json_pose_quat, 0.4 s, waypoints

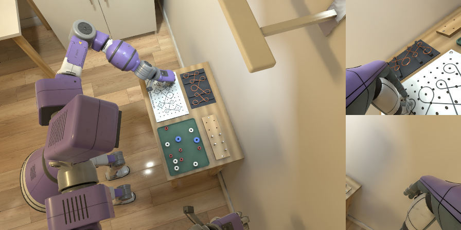R 473 -339 402, 0 0 -100, 100 0 0, 96, tips 15 -12 123, 21 106 124, 4 106 125, -13 107 122. L 472 322 44, 0 0 -100, -100 -1 0, 5, tips 15 -32 124, 16 -59 126, 6 -44 64, -10 -42 57. Base. Camera 333 -258 1298, 9 32 -94, 96 -27 0
{"right": {"position": [0.473, -0.339, 0.402], "rotation": [0.000, -0.707, -0.707, 0.000], "gripper": 0.096, "thumb": [0.015, -0.012, 0.123], "index": [0.021, 0.106, 0.124], "middle": [0.004, 0.106, 0.125], "ring": [-0.013, 0.107, 0.122]}, "left": {"position": [0.472, 0.322, 0.044], "rotation": [0.001, -0.710, 0.704, 0.001], "gripper": 0.005, "thumb": [0.015, -0.032, 0.124], "index": [0.016, -0.059, 0.126], "middle": [0.006, -0.044, 0.064], "ring": [-0.010, -0.042, 0.057]}, "base": [0.000, 0.000, 0.000]}

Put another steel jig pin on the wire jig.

{"left": {"position": [0.496, 0.267, 0.069], "gripper": 0.008, "thumb": [0.015, -0.030, 0.124], "index": [0.016, -0.064, 0.126], "middle": [0.006, -0.042, 0.071], "ring": [-0.010, -0.040, 0.065]}}
